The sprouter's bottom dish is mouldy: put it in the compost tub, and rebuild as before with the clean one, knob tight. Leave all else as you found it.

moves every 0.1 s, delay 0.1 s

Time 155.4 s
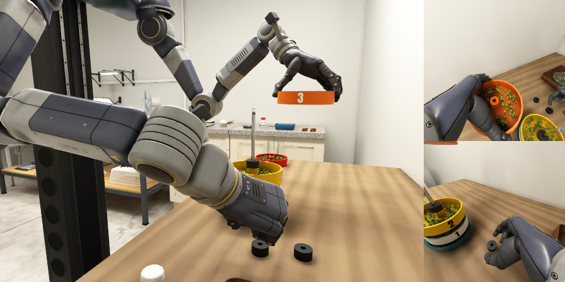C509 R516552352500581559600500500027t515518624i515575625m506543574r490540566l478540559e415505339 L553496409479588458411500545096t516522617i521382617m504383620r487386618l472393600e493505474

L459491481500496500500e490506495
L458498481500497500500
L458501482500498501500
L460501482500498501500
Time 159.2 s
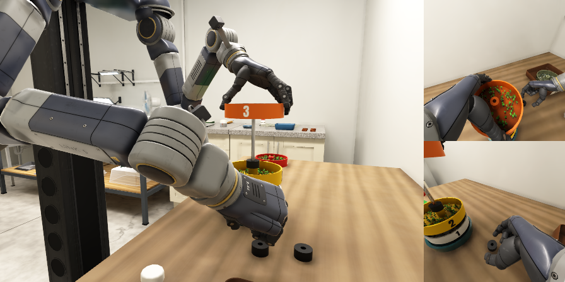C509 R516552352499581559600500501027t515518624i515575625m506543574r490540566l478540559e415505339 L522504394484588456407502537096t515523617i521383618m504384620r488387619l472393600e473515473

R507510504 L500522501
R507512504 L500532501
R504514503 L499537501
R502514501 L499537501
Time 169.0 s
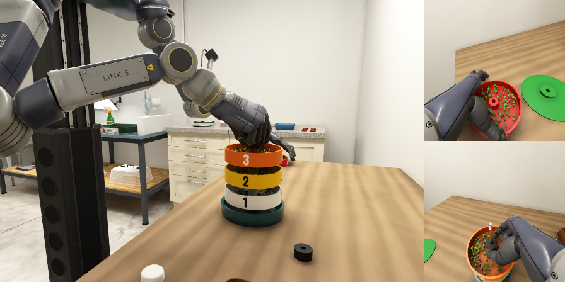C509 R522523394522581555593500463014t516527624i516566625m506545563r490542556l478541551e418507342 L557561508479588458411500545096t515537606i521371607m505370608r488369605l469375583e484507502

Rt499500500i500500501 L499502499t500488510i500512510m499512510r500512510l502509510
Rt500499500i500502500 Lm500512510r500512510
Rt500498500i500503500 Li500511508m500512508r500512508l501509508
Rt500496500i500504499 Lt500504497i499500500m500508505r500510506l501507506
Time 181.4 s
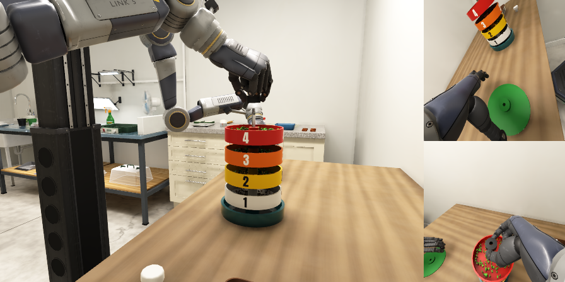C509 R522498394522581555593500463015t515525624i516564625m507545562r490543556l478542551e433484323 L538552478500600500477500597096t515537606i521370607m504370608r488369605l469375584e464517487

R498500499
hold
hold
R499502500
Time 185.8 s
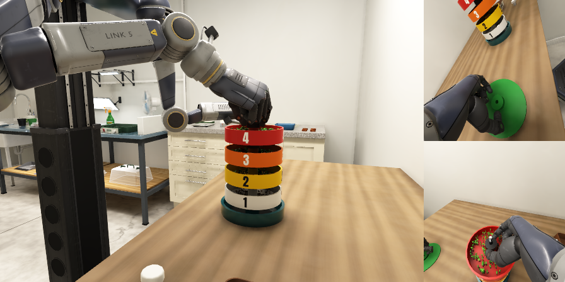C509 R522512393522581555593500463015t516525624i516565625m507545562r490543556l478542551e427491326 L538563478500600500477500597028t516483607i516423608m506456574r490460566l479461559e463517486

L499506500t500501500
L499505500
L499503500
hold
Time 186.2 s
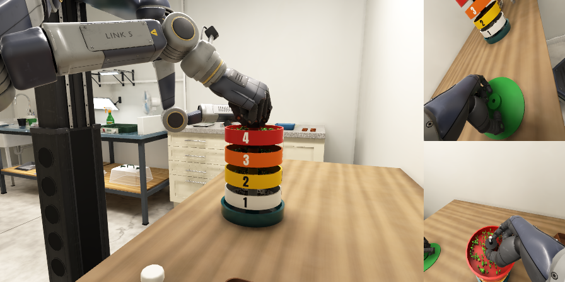C509 R522512393522581555593500463015t516525624i516565625m507545562r490543556l478542551e427491326 L538566478500600500477500597029t516484607i516423608m506456574r490460566l479461560e462517486

hold
Rt500507499i501493499 L500501501t501494499i501505500
Rt500499500i500499500 L500502501
Rt500498500i500501500 L499502500
Rt500497500i500503500 Li500505500
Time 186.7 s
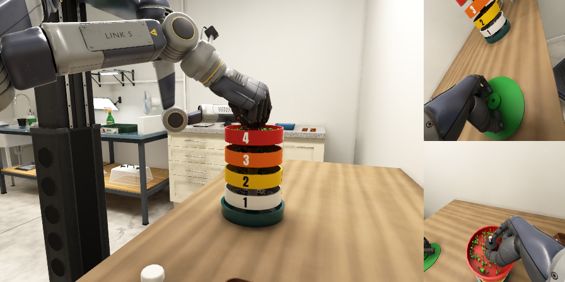C509 R522512393522581555593500463016t516525624i516565626m507545562r490543556l478542551e427491326 L538567478500600500477500597023t516480606i517426607m506456574r490460566l479461560e463517486

Rt500497500i500504500 Li500504501
R499499500t500494500i500509500m500499503r500499502l500499501 Lt499503501i500504501
R498496497t500496500m500499506r500498505l501498505 Lt500501500i500500501
R496492493t499497500r500499504l500498503 Lt500497499i500503499m500500498r500500499l500499498
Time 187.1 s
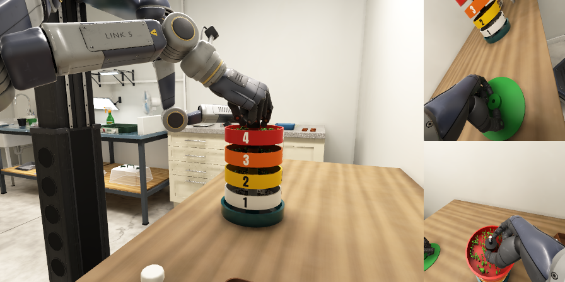C509 R522512393522581555593500463022t516521624i515570626m507545563r490543556l478542551e427491325 L538567478500600500477500597020t516479606i517430607m506456574r490460566l479461560e463517486

R494487487m500500506r500498506l501498505 Lt501492498i501506498m500500497r500500497l501500497
R491483480499498500500m500500506r500499505l500500503 Lt501491498i501507498m500500497
R488485472500494500500 Lt501491498i501509498m500500497r500500497l501499497
R485489465500491500500m499500503l500500502e471473480 Lt501491498m500500497r500500497l501500497
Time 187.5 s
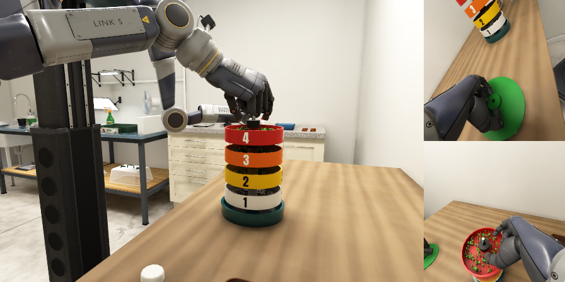C509 R520507387521581555593500464027t515518624i515575626m507544571r490541563l478539557e423487322 L538567478500600500477500597018t517478606i517431607m506456571r490460563l479461557e463517486

R483494460499488500500r500500502e469470481 L499500500m500500497
R481499460497485501500m500500501e471475486 L499498500m500500497r500500497l500500498
R478508464492482501500l501500501 L499492501
R476517468488479500500 L499485501t500493497i501508497m500500497r500499497l500500498
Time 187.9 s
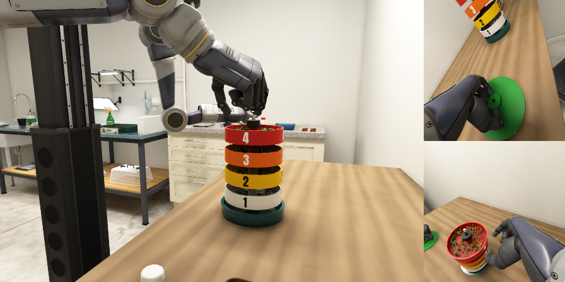C509 R512505370511582556598500481027t515518624i516575626m506544574r490541566l478540559e410476314 L538567478500600500477500597018t517477607i517431607m506456568r491460560l479461554e463517486

R475524472485478500500 L499474499500499500500t500496498i501505498m500500497l500499498
R474527475484478501500 L498463494500496500500
R473529476483478501500 L496457485500490500500i501506498m500499498r499499499
R474530476483478500500e492494499 L495456476500485500500t500495498i501507497r499499499l500499499
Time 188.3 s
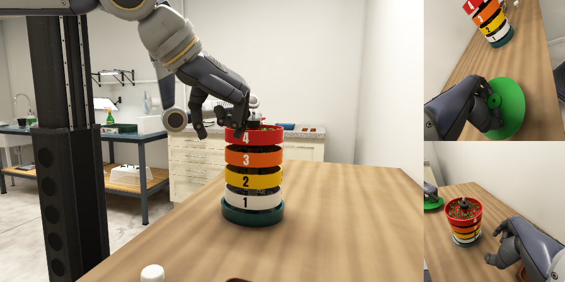C509 R501515356495592538599500513027t515518624i516576626m506544574r490541566l479540559e402473313 L538555477500600500475500597018t517477607i517431608m506456565r491459558l479460552e462517486

R474530476483477500500 L493457472500483500500t500494498i502508497m500499499
R474530476482478500500 L493458471499482500500t500493498i502509497r500499499l500499499
R473530477483479501500 L493458470499482500500t500492497i502510496r500498499
R474529477485481501500 L494458470500482500500
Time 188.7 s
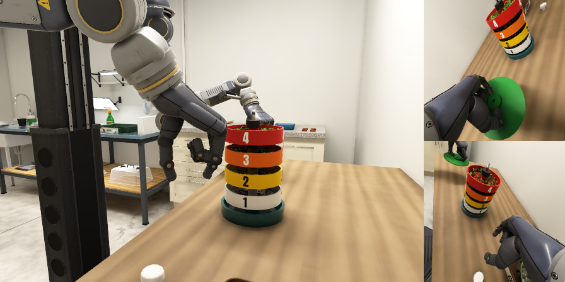C509 R490529344487599510589508544027t515518624i516576626m506544574r490541566l479540559e398471314 L535536465500600500451500587018t517477607i518431607m506455563r490458557l478459551e458518483

R478527479489486500500e490499502 L494458471499481500500
R482524483494492500500 L493458471499481500500
R487517488497497500500 L493459469499482501500
R492510494 L493460467499482501500e535493501
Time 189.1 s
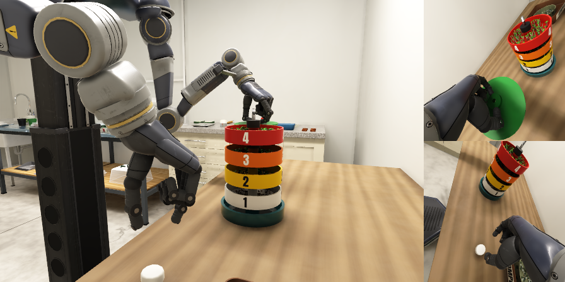C509 R480541333486599491578517560027t515518624i516576626m506544574r490541566l479540559e393471315 L533518451501600500429500570018t517477607i518431607m506455563r490457556l478458551e461518482

R496504498 L492465463500483500500
L492471460500486500500
L491479457499489501500
L490486455499491501500
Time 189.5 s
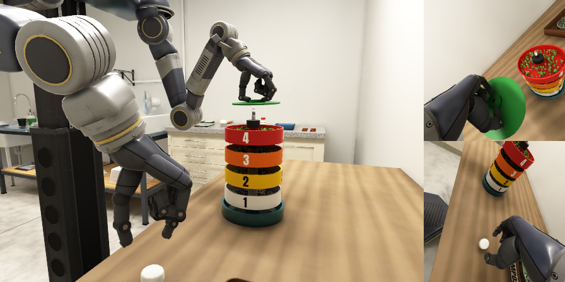C509 R478544331486599490578517561027t515518624i516576626m506544574r490541566l479540559e391472316 L530502434500600501414500551018t517477607i518431607m506455563r490457556l478458551e477513480

L489493453499493500500
L489497453499495500500
L490500454500497500500
L491502456500497500500
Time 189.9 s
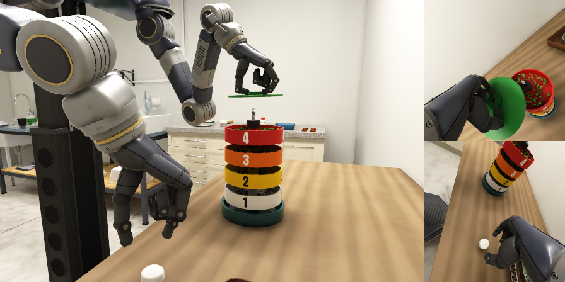C509 R478544331486599490578517561027t515518624i516576626m506544574r490541566l479540559e391472316 L526498413500600500409500541018t517477607i518431607m506455563r490457556l478458551e487508469

L492503464
L493503474499499500500t500493497i501508497m500500499
L496506486t500494498
L498508495t499497499i500505499
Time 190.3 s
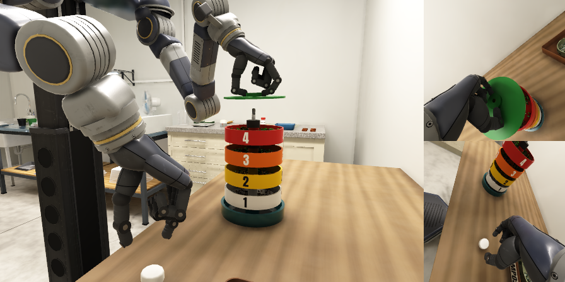C509 R478544331486599490578517561027t515518624i516576626m506544574r490541566l479540559e391472316 L522500396500600501407499538018t517477607i518431607m506455563r490457556l478458551e490504460

L499506500
Lm500500501
Li501505498
hold
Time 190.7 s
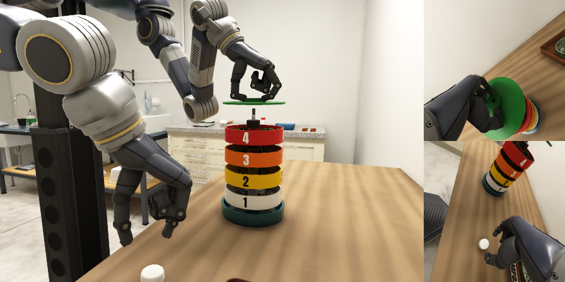C509 R478544332486599490578517561027t515518624i516576626m506544574r490541566l479540559e391472316 L522502395500600500407500538018t517477607i517431608m506455562r490457556l478458551e489505460

hold
L499499502500499500500
hold
R500499503
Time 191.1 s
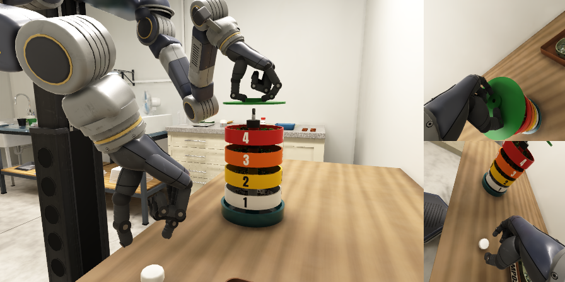C509 R478544331486599490578517561027t515518624i516576626m506544574r490541566l479540559e391472316 L522502395500600500407500537018t517477607i517431608m506455563r490457556l478458551e489505460

hold
hold
hold
L500501502499500500500
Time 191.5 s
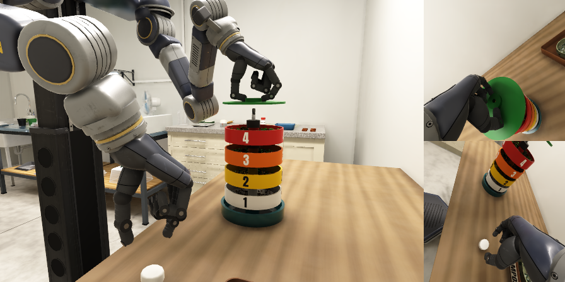C509 R478544332486599490578517561027t515518624i516576626m506544574r490541566l479540559e391472316 L522502395500600500407500537018t517477607i517431608m506455563r490457556l478458551e489505460

L501503503498500501500
L500505503
L499506502
L499506502
